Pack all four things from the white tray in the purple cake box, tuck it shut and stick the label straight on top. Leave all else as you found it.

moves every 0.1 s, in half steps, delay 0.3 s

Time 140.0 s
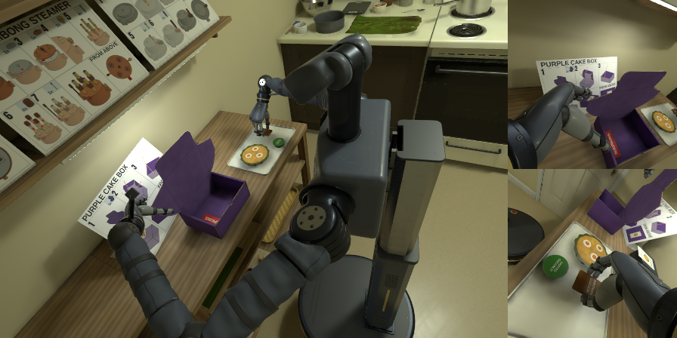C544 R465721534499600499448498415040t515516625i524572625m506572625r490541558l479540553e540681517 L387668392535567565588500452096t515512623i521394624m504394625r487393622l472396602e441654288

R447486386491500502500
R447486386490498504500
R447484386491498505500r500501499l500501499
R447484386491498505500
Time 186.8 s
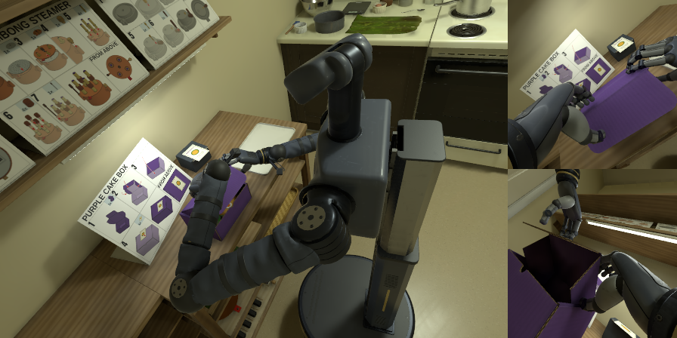C544 R430704454413543474461410483062t515509624i521585626m504586625r487586622l473588609e557707492 L423689417494600506583509445063t515493624i521414625m504415625r488414622l473412609e428663321

Rt499492500 L494528514513500523500e506520495
L485530514513500520500t501499501
Ri500500499 L478530515508500512500t502499501
L477528513503500506500t502498501
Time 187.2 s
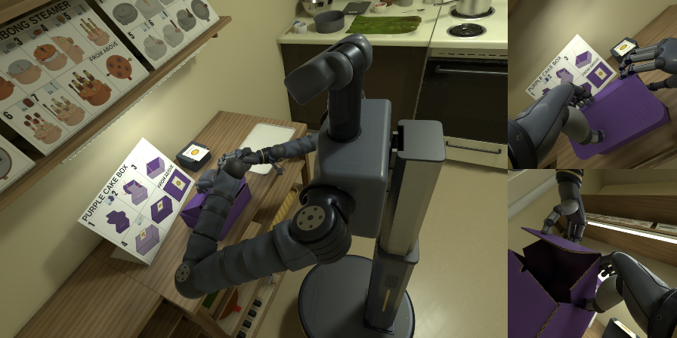C544 R430704454413543474461410483062t515509624i522585626m504586625r487586622l473588609e557707492 L425694423482598510583521448064t514493624i521414625m504415625r488414622l473412609e428667330

Ri499501500 L488530505505500509500
L503530497509500516500t501500500
Rt500491499 L512530492512500519500t501496500i500503500m500501500r500506500l500506500
L512528492513500520500t500493500i500505500m500503500
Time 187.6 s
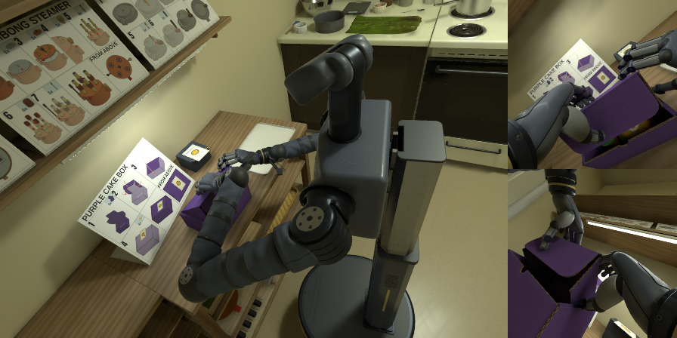C544 R430704454413543474461410483062t515509625i522585625m504586625r487586622l473589609e557707493 L421699426473595515581531449065t515494625i521414625m504414625r488414622l473412609e429670329

L512530492512500522500
L513528493511500517500r500501500
L509516495507500510500t500493500i500505500m500504500l500501500
Lt500494500m500503500
